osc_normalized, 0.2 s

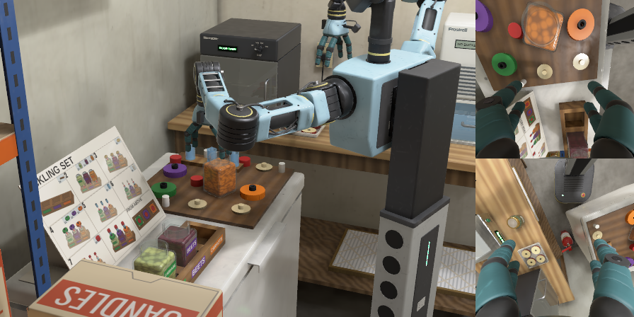R 348 -218 358, 0 0 -100, 0 100 0, 112, tips 19 -66 131, 19 66 131, -19 66 131, -19 -66 131. L 368 354 200, 0 0 -100, -97 -25 0, 96, tips 19 56 131, 19 -56 131, -19 -56 131, -19 56 131. Base. Camera -855 1550 905, 62 -67 -40, -73 -68 0

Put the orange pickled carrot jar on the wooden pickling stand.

[0.000, 0.000, 0.000, 0.000, 0.000, 0.000, -1.00, 0.000, 0.000, 0.000, 0.000, 0.000, 0.000, 0.000, 0.000, 0.000, 0.000, 0.000, 0.000, 0.151, -0.271, -0.076, 0.009, -0.002, -0.203, -0.73, 0.000, 0.000, 0.000, 0.000, 0.000, 0.000, 0.000, 0.000, 0.000, 0.000, 0.000, 0.000, 0.000, 0.000, 0.000]
